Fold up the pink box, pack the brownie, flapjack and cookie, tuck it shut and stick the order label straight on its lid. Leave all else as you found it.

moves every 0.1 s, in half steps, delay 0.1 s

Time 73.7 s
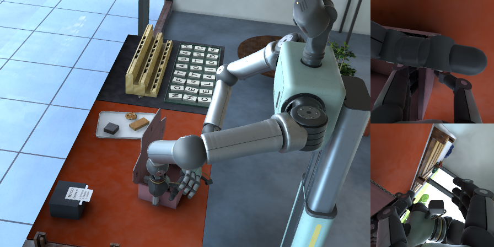C537 R518804543460523411545421459080t500452645i523550647m500550647r477550646e566755674 L501830562507597525473526407004t500511643i523490645m500489645r477488646e519709492

R507546523
hold
hold
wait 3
R505524523 Lt500486493i500507497m500508496r500509496
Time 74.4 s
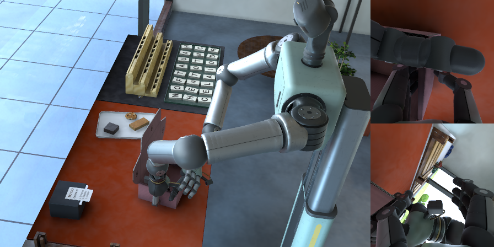C537 R518804542460523411545421459083t500449645i523550647m500550647r477550646e566755673 L501830562507597525473526407004t500510643i523490645m500489645r477488646e519709492

R506502521 Lt500495498i500502499m500503499r500503499
R510490519t500474492 Lt500501500i500501500m500501500r500499500
R515484522t500482493 Li500501499m500501500
R525482545t500490496 Lt500501500i500501499m500500499r500499500
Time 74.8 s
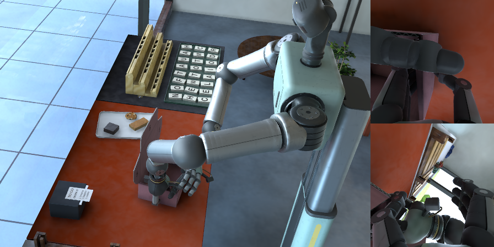C537 R519801545460524412542419459103t500429641i523550647m500550647r477550646e567753677 L501830562507597525473526407007t500511643i523487646m500487646r477487646e519709492

R532478570t500497499 Lt500501500i500501499m500500499r500499500
R532478599t500501501e545452580 Lt500504500i500499499m500498499r500497500
R528476616500504496500t500505502e550436587 Lt500509501i500499498m500494500r500493500
R523468612512510483500t500513504 Lt500513501i500493499m500489501r500490500
